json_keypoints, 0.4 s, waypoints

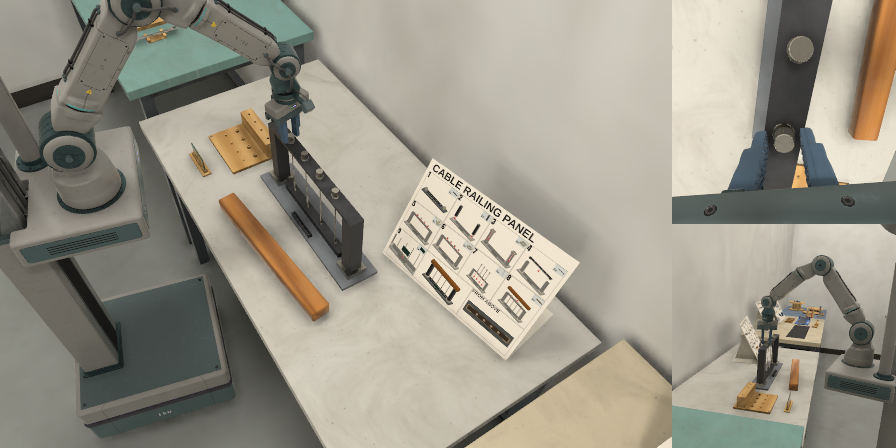R 574 10 244, 1 -1 -100, -89 -46 0, 28. Base. Camera 350 -1079 1220, 19 60 -77, 95 -31 0
{"arm": {"points": [573.0, 11.2, 363.5, 595.2, 21.3, 243.6, 552.3, -1.2, 243.5]}, "base": [0.0, 0.0, 0.000]}

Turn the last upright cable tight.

{"arm": {"points": [573.4, 10.2, 363.5, 577.3, 34.1, 243.5, 570.2, -13.9, 243.5]}}
